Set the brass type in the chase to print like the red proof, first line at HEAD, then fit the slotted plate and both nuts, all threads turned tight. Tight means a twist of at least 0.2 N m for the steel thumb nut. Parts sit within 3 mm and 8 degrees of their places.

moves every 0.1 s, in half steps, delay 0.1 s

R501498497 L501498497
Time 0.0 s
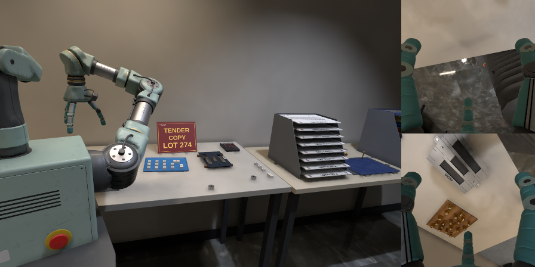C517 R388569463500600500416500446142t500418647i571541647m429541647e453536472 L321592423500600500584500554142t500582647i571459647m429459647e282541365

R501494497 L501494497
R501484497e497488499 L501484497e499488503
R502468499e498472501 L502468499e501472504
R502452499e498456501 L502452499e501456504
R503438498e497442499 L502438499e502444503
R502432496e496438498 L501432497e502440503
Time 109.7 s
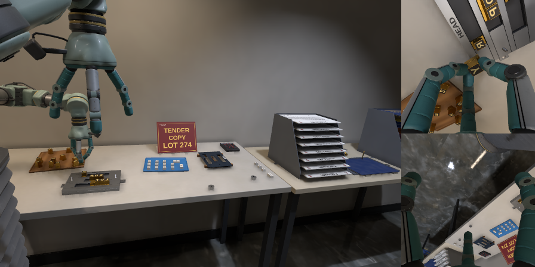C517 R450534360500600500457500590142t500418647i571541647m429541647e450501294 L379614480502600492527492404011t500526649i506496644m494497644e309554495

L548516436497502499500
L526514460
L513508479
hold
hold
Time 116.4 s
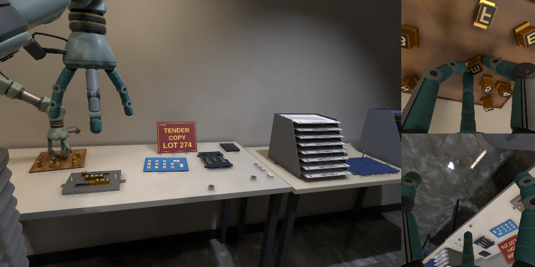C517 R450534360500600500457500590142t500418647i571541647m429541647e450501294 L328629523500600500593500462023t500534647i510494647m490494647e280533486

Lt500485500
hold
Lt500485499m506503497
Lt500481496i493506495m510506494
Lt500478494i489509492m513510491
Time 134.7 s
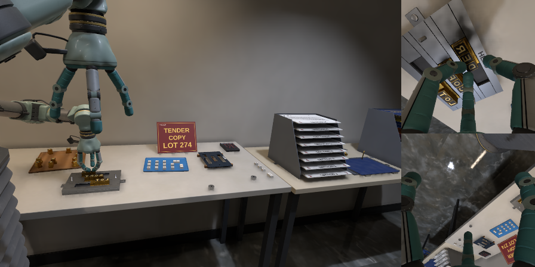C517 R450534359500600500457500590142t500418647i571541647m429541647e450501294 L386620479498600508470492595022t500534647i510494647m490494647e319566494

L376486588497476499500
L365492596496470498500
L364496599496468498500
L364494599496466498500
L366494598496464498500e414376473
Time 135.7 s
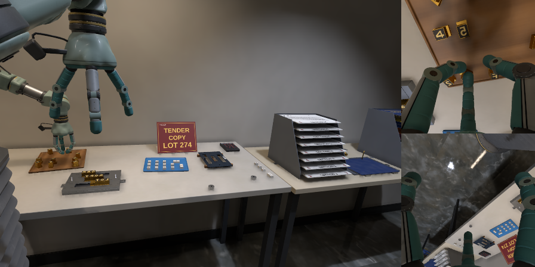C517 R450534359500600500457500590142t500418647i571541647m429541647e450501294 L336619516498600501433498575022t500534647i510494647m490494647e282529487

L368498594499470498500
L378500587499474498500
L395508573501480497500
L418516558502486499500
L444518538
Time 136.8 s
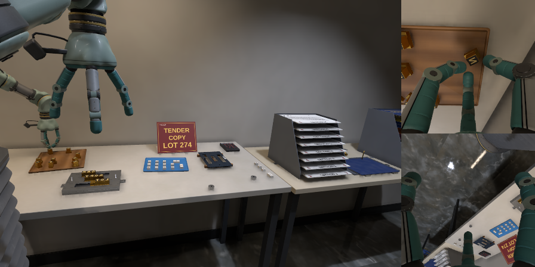C517 R450534360500600500457500590142t500418647i571541647m429541647e450501294 L306623538500600500419500558022t500534647i510494647m490494647e279526484

hold
L501508494500502500500
L503518491500504500500
L503528491
L502528492
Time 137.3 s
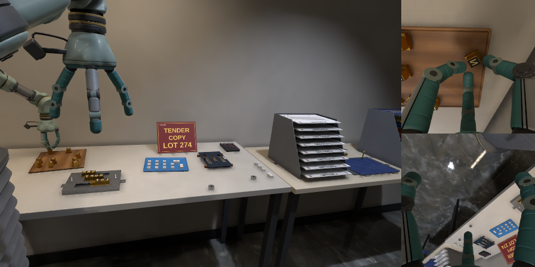C517 R450534360500600500457500590142t500418647i571541647m429541647e450501294 L307625537500600500420500559022t500534647i510494647m490494647e279527485

L499522496
L498516497
hold
hold
hold
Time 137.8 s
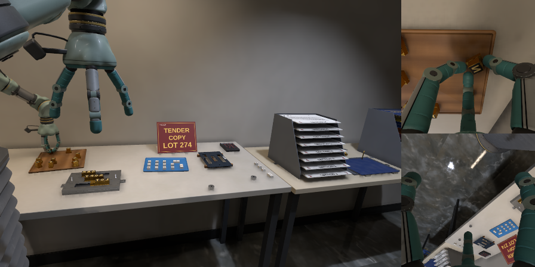C517 R450534360500600500457500590142t500418647i571541647m429541647e450501294 L307629537500600500420500560022t500534647i510494647m490494647e280529485

hold
Lt500485500i492505496m508504496
hold
Lt500487500
Lt500484497i492506495m509506495
Lt500479494i489509492m512509492
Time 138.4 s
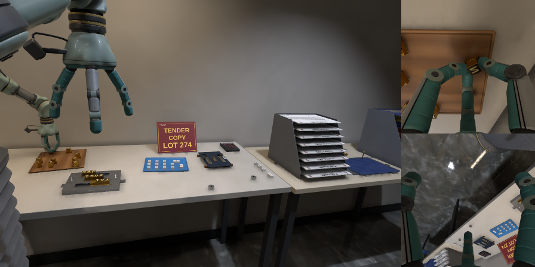C517 R450534360500600500457500590142t500418647i571541647m429541647e450501294 L307629537500600500420500560012t500525649i506494646m493494645e280529485

Lt500476491i486512489m513511491
Lt500473487i487514489m513514490
Lt500473486i488516489m512516489
Li489518489m511518489
hold
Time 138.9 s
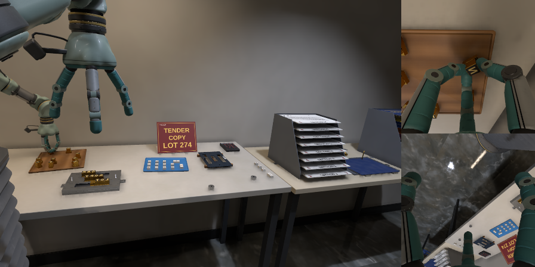C517 R450534360500600500457500590142t500418647i571541647m429541647e450501294 L307629537500600500420500560011t500523649i506494646m494494645e280529485

hold
L501482497
L501460497
L499424498e480468482
L498400497
L498412497
L498444497
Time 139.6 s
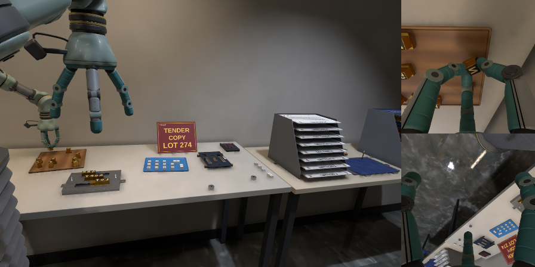C517 R450534360500600500457500590142t500418647i571541647m429541647e450501294 L307618537500600500420500560011t500523649i506494646m494494645e277523482

hold
hold
hold
hold
L526496478502504499500
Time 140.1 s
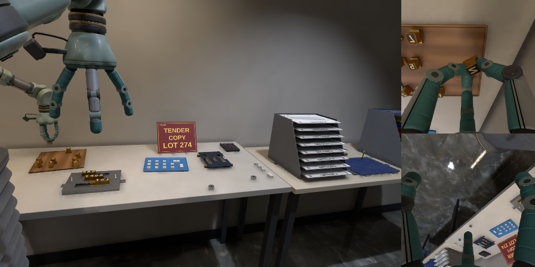C517 R450534360500600500457500590142t500418647i571541647m429541647e450501294 L307614537500600500420500560011t500523649i506494646m494494645e276522482

L554496459503510501500
L592496433501518502500
L618496418502522503500
L635496406502528503500
L641496402504530502500
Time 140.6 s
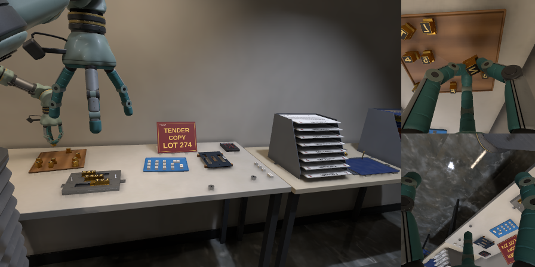C517 R450534359500600500457500590142t500418647i571541647m429541647e450501294 L321614527499600501426499567011t500523649i506494646m494494645e279521483

L640496400504534502500
L640496400504534502500
L640496400504536502500
L640496400504536502500
L639498401504534502500e590660536
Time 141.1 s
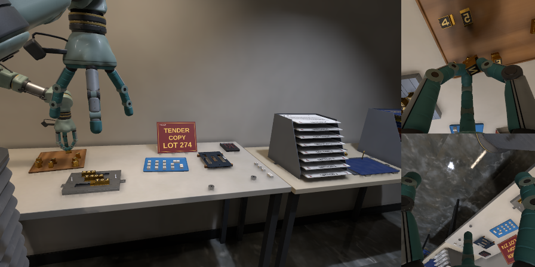C517 R450534360500600500457500590142t500418647i571541647m429541647e450501294 L350614508497600504444495582011t500523649i506494646m494494645e288536490

L640496403506534501500
L641494402506532501500
L641494402506532501500
L634498405503528501500
L620502414503524501500e646540502
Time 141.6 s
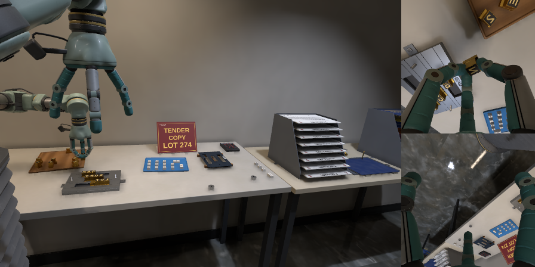C517 R450534360500600500457500590142t500418647i571541647m429541647e450501294 L378614489497600508464492593011t500523649i506494646m494494645e313562494

L596510431503516501500e618516500
L572516449503510501500e588502498
L542514469e554502497
hold
hold
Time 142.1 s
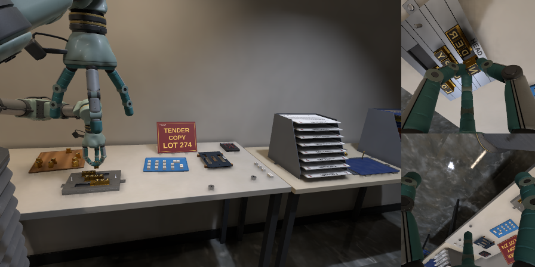C517 R450534359500600500457500590142t500418647i571541647m429541647e450501294 L395617478497600509473490596011t500523649i506494646m494494645e329564494

hold
hold
hold
L499518498
L497536499500502500500
L497546499
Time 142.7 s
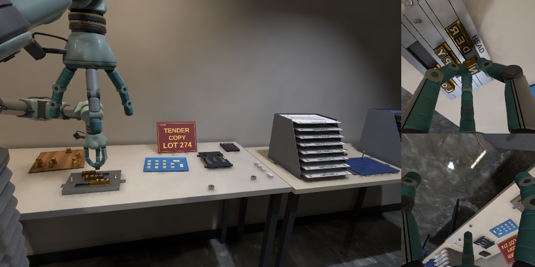C517 R450534359500600500457500590142t500418647i571541647m429541647e450501294 L395617477497600509473490596011t500523649i506494646m494494645e330565494

L497540499
L498528497
L498520497
L497514495
L495510496
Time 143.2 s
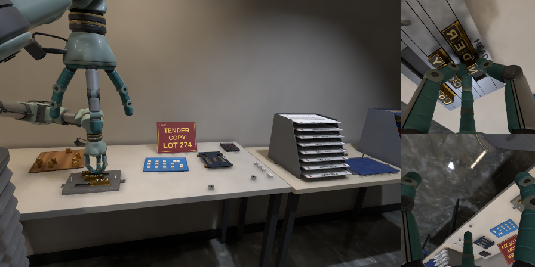C517 R450534360500600500457500590142t500418647i571541647m429541647e450501294 L395626478497600509474491596011t500523649i506494646m494494645e329569492

hold
hold
hold
hold
Lt500514499i506497500m494497500
